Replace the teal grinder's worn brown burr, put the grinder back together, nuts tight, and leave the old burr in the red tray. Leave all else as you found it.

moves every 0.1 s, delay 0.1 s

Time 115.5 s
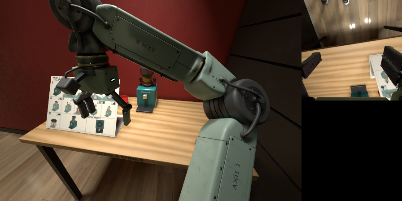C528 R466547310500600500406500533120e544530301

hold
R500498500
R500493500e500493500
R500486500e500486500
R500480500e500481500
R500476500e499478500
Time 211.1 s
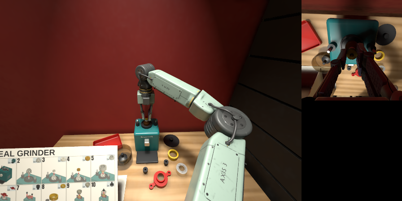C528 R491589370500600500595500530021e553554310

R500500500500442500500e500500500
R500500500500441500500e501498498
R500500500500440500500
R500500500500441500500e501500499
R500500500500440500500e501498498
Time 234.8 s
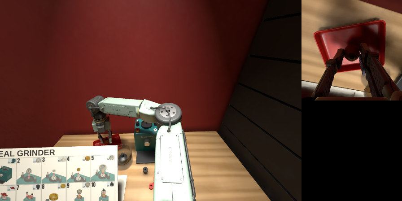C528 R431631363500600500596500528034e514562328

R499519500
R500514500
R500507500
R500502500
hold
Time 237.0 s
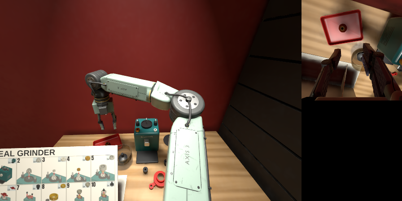C528 R451594352499600501596500528047e534548318

R555515471e556511477
R555515472e553510472
R555515472e551512468
R553514472e548510463
R553514471e546506456
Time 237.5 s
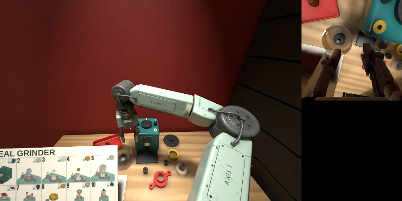C528 R481602337499600501596500528047e563554301

R554515471
R554515471
R554515471
R554515470
R554515471
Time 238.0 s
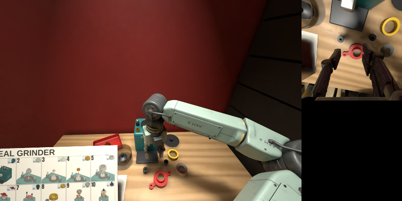C528 R507609323500600501596500528047e585562272

R555515471e523520433
R554514471e516514429
R554514471e507503425
R553514472e501506428
R555514471
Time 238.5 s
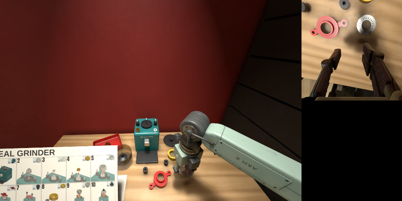C528 R539617306499600500596500528047e592569233

R553514471e490510435
R554514471e484501438
R554514471
R549513474
R542511478
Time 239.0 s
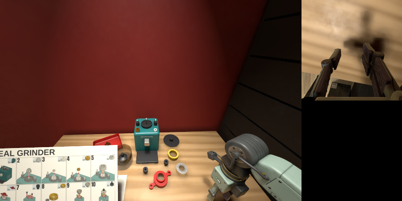C528 R567624290499600500596501528047e585576202

R528511486
R516511492
R506507497
hold
hold
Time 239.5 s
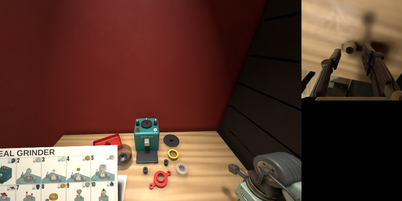C528 R576628286500600500596500528047e582579196

hold
R497508499
R495515498
R496518499
R499517500500500500481
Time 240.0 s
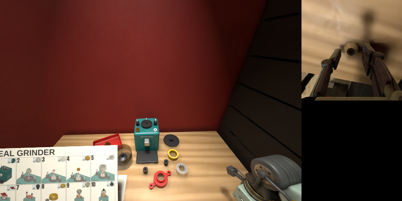C528 R574633285500600500596500528047e582581196

R500511500
R500504500
hold
R500500500
hold
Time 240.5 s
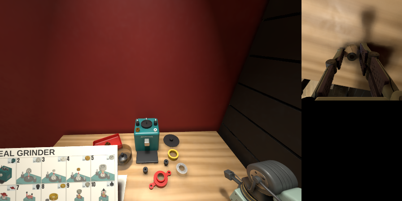C528 R574636285500600500596500528035e582583196

R500500500500500500492
hold
hold
R500490500
R498479502
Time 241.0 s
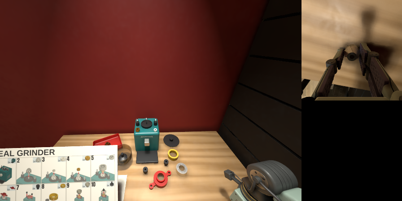C528 R574636285500600500596500528034e582582196

R489470511
R480467521
R470470531500500500500
R463476538
R461479540
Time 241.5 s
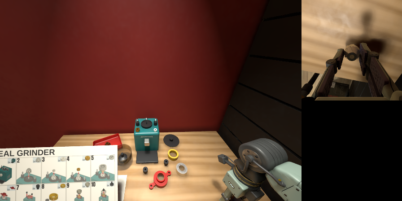C528 R564620296501600500596499528034e588570213

R460479541
R459479541
R461479540
R460478541
R460479541
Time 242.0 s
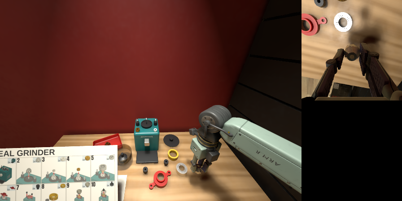C528 R542609318500600500596500528034e589557245

R460479542
R461479541
R461479540
R461479540
R459479542e470489551
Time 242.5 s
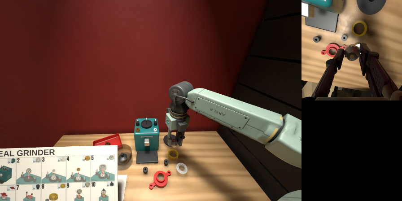C528 R521597340500600499596500528034e577546276

R460479541e470503554
R462479540e468505550
R463480539
R465482536
R470485531
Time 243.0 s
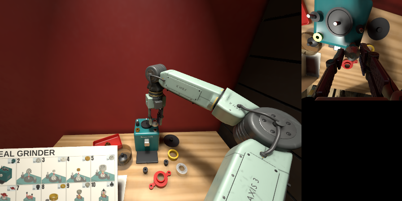C528 R497585364500600499596500528034e558545301

R481494521
R490501512
R497503505
hold
hold
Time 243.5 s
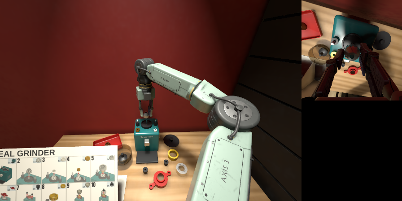C528 R491584370500600500596500528034e551544306

hold
hold
R501502500
R501505500
R501506500
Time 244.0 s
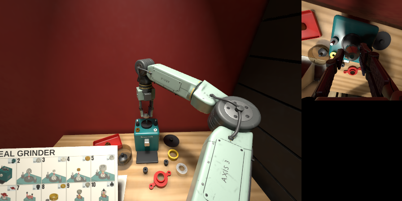C528 R491585370500600500596500528034e552545306

R500506500
R500505500
R501505500
R501506500
R501506500
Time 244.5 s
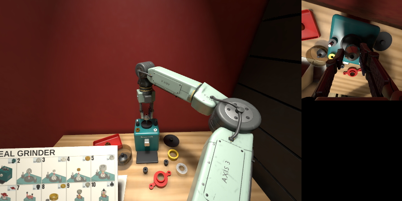C528 R492588370500600500596500528034e553546306

R500506500
R500506500
R500506500
R500506500
R501506500
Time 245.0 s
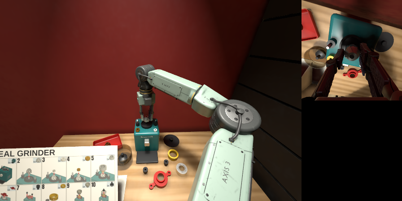C528 R492591370500600500596500528034e553547306

R501505500
R501505500
R500506501
R500506501
R500506500
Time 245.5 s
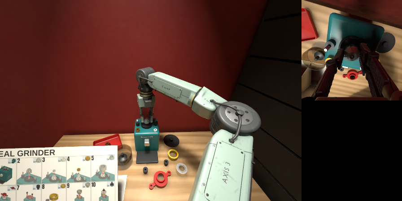C528 R492594370500600500596500528034e554549307

R501506500
R501506500
R501506500
R500505500
hold
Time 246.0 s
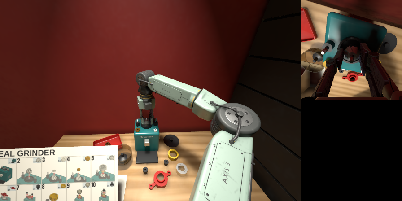C528 R492597370500600500596500528034e555550307

hold
R501500501500500500513
R501499501
R500498500
R499496499
R500487500
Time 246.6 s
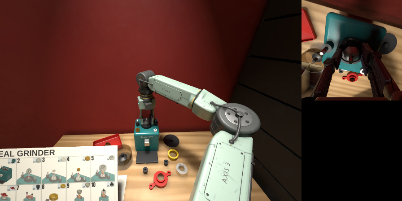C528 R492597370500600500596500528047e554550307

R500478500
R500472499
R502471498500500500491
R509482491
R519496482500500499482
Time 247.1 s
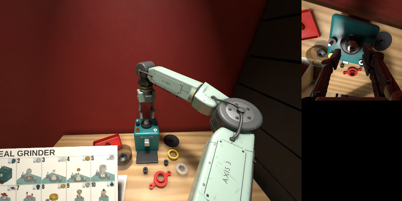C528 R493584369499600500596500528046e554544304

R526511475
R526522474
R517526483
R508525492
R502514498
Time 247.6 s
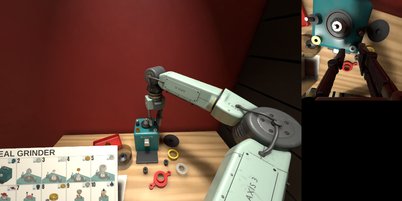C528 R504594358500600501596499528029e566548295

R500505500
hold
R500500500
R500501500
R500505500
R500510500
